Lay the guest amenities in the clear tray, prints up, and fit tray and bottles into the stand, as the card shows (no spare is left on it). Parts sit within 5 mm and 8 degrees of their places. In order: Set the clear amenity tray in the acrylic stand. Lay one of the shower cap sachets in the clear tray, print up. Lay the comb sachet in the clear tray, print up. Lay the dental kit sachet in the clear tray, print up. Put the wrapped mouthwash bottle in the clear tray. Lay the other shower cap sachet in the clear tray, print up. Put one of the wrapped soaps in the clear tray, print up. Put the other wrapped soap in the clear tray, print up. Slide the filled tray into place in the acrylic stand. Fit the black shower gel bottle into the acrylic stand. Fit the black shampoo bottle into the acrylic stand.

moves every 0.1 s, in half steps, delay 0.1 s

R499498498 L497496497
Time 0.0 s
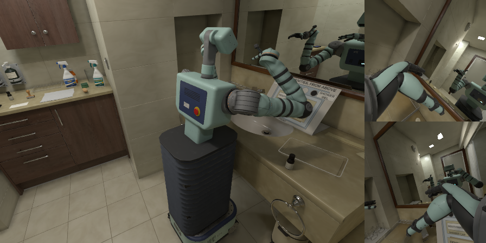C530 R609559528473535590587469538081t513490603i518589604m503590605e637609451 L582560609597522506504510401081t513510603i518411604m503411605e551627580

R514508487498506501500
R537526468491514504500
R563544448484522506500
R585558432481528510500e498528407
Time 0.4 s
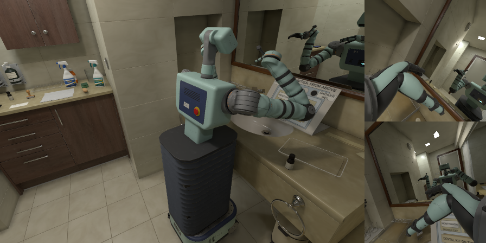C530 R615563524479539590591473533081t513490603i518589604m503590605e637610446 L582560609597522506503510401081t513510603i518411604m503411605e551626580

R595566425479532511500e489532403
R595568425476532513500e484526405
R590568421474532512500e478520408
R581570415472532512500e473516409
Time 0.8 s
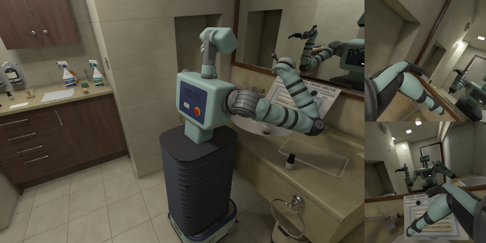C530 R637579507495552585598486514081t513490603i518589604m503590605e635616425 L582560608597522506503510401081t513510603i518411604m503411605e551626580

R569570406470532511500e469510410
R559572397470530513500e463504408
R550572391470528513500e455500408
R543572387468528515500e453498416 L498498500
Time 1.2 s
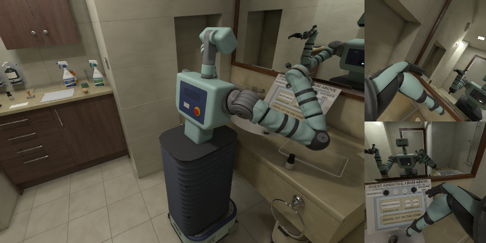C530 R652596485507569572600496494081t513490603i518589604m503590605e628619404 L582560608597522506503510401081t513510603i518411604m503411605e551627580

R533568385467526517500e451492424
R522564380465526518500e448486425
R510560377464526520500e446480429
R500558374466524522500e442480434
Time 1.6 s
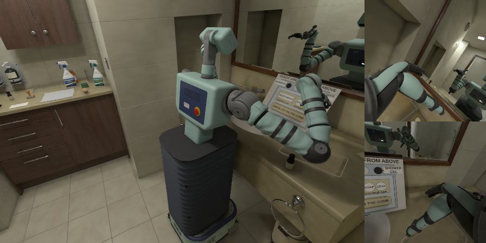C530 R659612458509585552596505474081t513490603i518589604m503590605e616619386 L582560608597522506503510401081t513510603i518411604m503411605e551627580

R488554373465522524500e440474436
R477550371467522527500e436472441
R465548374469522532500e435466445
R452546377472524538500e434460449
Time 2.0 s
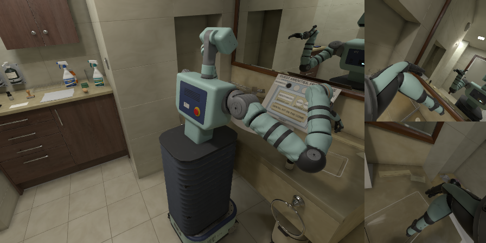C530 R655625429499595530589515456081t513490603i518589604m503590605e601615372 L582560608597522506503511401081t513510603i518411604m503411605e551627580

R441546380477528542500e433460454
R433548387486532542500e426454457
R427550397492536541500e423450460
R422550406499540539500e425466471
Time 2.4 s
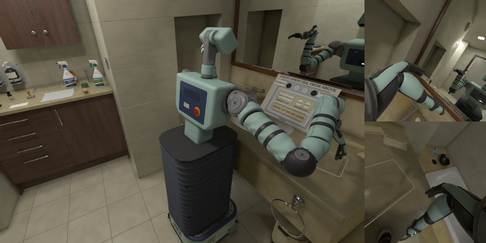C530 R642636403474594521570533436081t513490603i518589604m503590605e585608362 L582560608597522506503511401081t513510603i518411604m503411605e551627580

R418552414502546535500e425484479
R417554420502548532500e423494485
R414560423503550528500e421506493
R409566428502552525500e420512499
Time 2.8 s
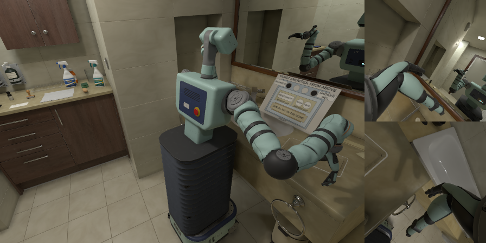C530 R624648385461585535534548419081t513490603i518589604m503590605e567604357 L582560608597522506503510401081t513510603i518411604m503411605e551627580

R399570434500550525500e417514504
R391576440496548524500e419518511
R387580449494544523500e418522517
R382580460494538523500e422528524
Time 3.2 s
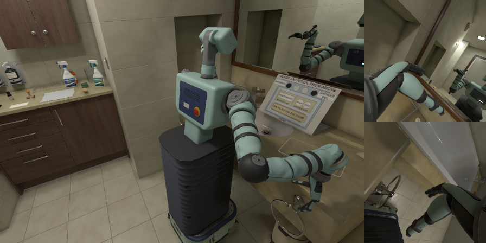C530 R602664371462578549493551414081t513490603i518589604m503590605e549608358 L582560608597522506503511401081t513510603i518411604m503411605e551627580

R379580472492532525500e429528528
R378580484492526525500e436530532
R375578498491520527500e437532536
R374574510491514529500e445532538
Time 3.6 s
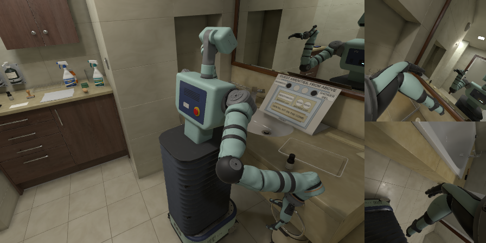C530 R576682366460573554465542417081t513490603i518589604m503590605e533614364 L582561608597522506504510401081t513510603i518411604m503411605e550627580

R375570521493506529500e444532544
R375568531493500529500e447532547
R376564541495494530500e455530547
R378560552496488532500e462530546
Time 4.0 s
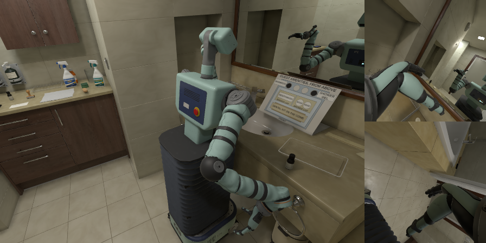C530 R548698371446566552454528416081t513490603i518589604m503590605e520621373 L582561608597522506503510401081t513510603i518411604m503411605e551627580

R381554563498478533500e465530549
R383550572500470533500e469530550
R394542579503462530500e478530546
R410534581505456528500e485532544
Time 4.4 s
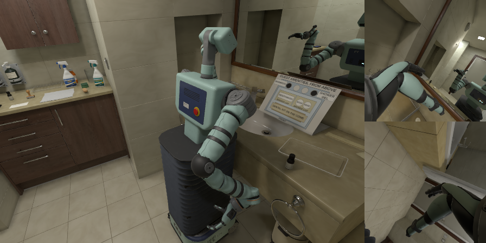C530 R521709385423550540464517408081t513490603i518589604m503590605e513627384 L582560608597522506504510401081t513510603i518411604m503411605e550627580

R428524573506458524500
R446516559506464518500e500524527
R468508537505476512500e506514510
R486502515
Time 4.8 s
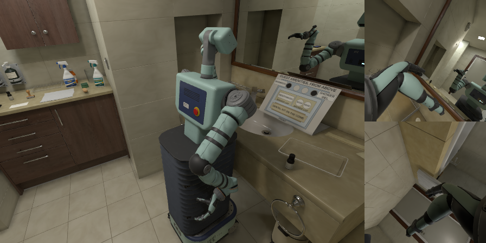C530 R507714399408535516490518402081t513490603i518589604m503590605e511633392 L582560609597522506504510401081t513510603i518411604m503411605e550627580

R498500501
hold
hold
hold
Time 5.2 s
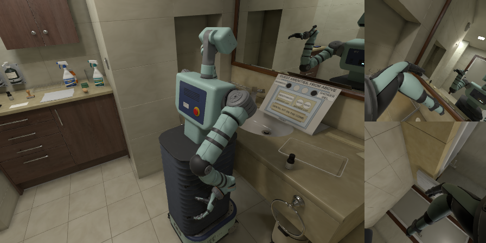C530 R506714399407534514491518402081t513490603i518589604m503590605e511634392 L582560608597522506504510401081t513510603i518411604m503411605e550627580

hold
R498496500
hold
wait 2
B499499496
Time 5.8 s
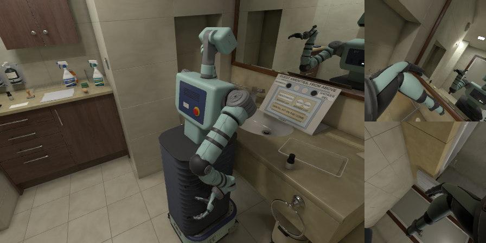C530 R506714399407534515491518402081t513490603i518589604m503590605e511634392 L582560608597522506504510401081t513510603i518411604m503411605e550627580

B497495487
B494491475
B491486462
B488482450
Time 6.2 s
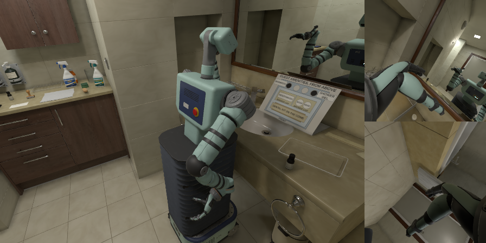C530 R501713397408534520486518403081t513490603i518589604m503590605e508634390 L589561602598522500498510401081t513510603i518411604m503411605e554627576

B486480442
B485477435
B483475429
B482475427
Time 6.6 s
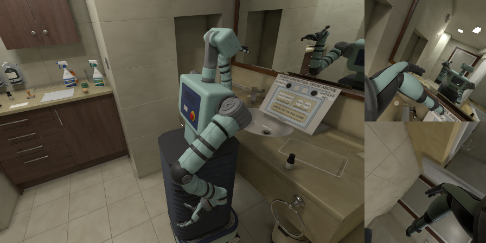C530 R486714390413534537468518407081t513490603i518589604m503590605e492634382 L611560575596522482479510403081t513510603i518411604m503411605e571627557

B482474427
B482475429
B483477433
B486479440
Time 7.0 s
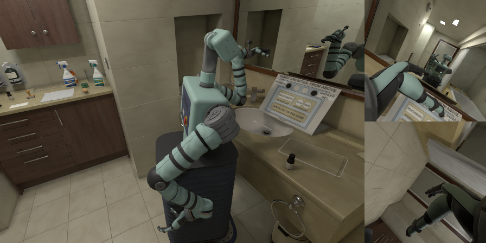C530 R467714386424534555448518417081t513490603i518589604m503590605e470634377 L629560538590522461458511410081t513510603i518411604m503411605e586627530

B488482449
B490486460
B493490471
B497494484
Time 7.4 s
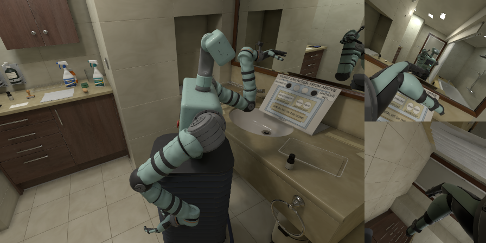C530 R453714385432534566436518425081t513490603i518589604m503590605e455634376 L636560512583522449446511417081t513510603i518411604m503411605e593627509

hold
hold
hold
hold
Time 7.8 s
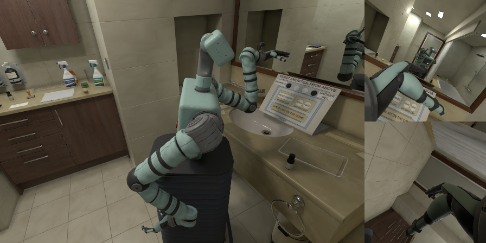C530 R452714386434534567435518426081t513490603i518589604m503590605e452634376 L637561510582522447444510418081t513510603i518411604m503411605e594627505

hold
hold
hold
hold
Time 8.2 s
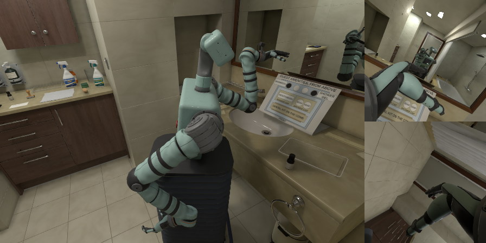C530 R452714386434534567435518426081t513490603i518589604m503590605e452634376 L637560510582522447444510418081t513510603i518411604m503411605e594627505

Lt500498501i500502501m500502500
Lt500493501i500507501m500508500
Lt500489501i500511501m500512500
Lt500487500i500512500m500512500
